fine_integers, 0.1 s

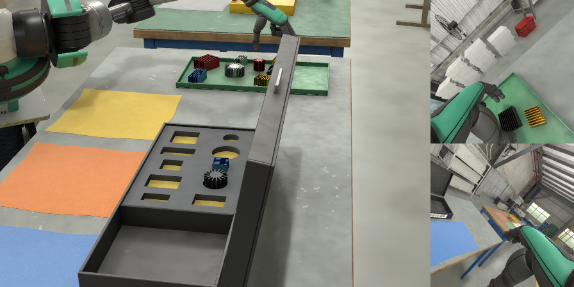R 498 -250 316, 43 0 -90, 90 0 43, 96, tips 15 -12 123, 21 106 124, 4 106 125, -13 107 122, -28 104 102. L 204 750 100, 0 0 -100, -64 -77 1, 70, tips 15 -4 125, 23 -89 126, 6 -89 125, -10 -41 66, -22 -39 59. Base. Camera 1809 -104 719, -82 35 -45, 39 92 -1
49838,-24980,31562,19810,19749,4490,9600,1495,-1204,12306,2111,10566,12424,395,10634,12532,-1255,10669,12162,-2815,10436,10223,20397,75020,9951,29518,-10609,-55,6966,1477,-432,12458,2340,-8889,12560,590,-8906,12543,-972,-4065,6561,-2182,-3949,5900,0,0,0

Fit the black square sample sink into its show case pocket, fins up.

49833,-24960,31557,19814,19749,4482,9600,1495,-1204,12306,2111,10566,12423,395,10634,12532,-1255,10669,12162,-2815,10436,10223,18737,77428,8716,29555,-10641,-115,6938,1494,-473,12453,2337,-8907,12559,587,-8924,12545,-972,-4071,6513,-2143,-3946,5831,0,-1,0
